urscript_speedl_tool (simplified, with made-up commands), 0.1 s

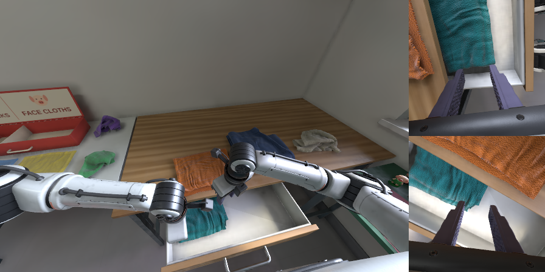R 80 524 232, -5 100 6, 84 1 54, 44. L -80 543 156, -2 99 13, 21 13 -97, 46. Base. Head -12 42. Camera 1369, 0 67 74, 100 0 0

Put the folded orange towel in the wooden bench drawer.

right: speedl(in_tool([0.072, 0.056, -0.045, -0.17, 0.12, -0.72]), a=5)
right: rq_move(167)
left: speedl(in_tool([-0.007, -0.008, -0.018, 0.00, 0.00, 0.00]), a=5)
left: rq_move(164)
set_base([0.000, 0.000, 0.00])
set_head([0.00, 0.00])
